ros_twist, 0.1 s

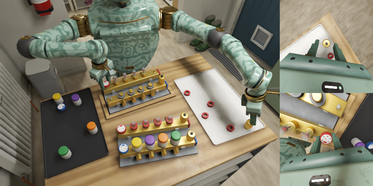R 418 -124 83, 1 0 -100, 76 -65 1, 36. L 690 493 87, 18 28 -94, 84 -55 0, 47. Base. Camera 1056 15 767, -63 3 -78, 10 99 -4

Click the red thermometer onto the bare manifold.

right_twist: {linear: {x: 0.008, y: -0.004, z: -0.022}, angular: {x: 0.00, y: 0.00, z: 0.00}}
right_gripper: {position: 0.026}
left_twist: {linear: {x: 0.000, y: 0.000, z: 0.000}, angular: {x: 0.00, y: 0.00, z: 0.00}}
left_gripper: {position: 0.047}
cmd_vel: {linear: {x: 0.000, y: 0.000}, angular: {z: 0.00}}
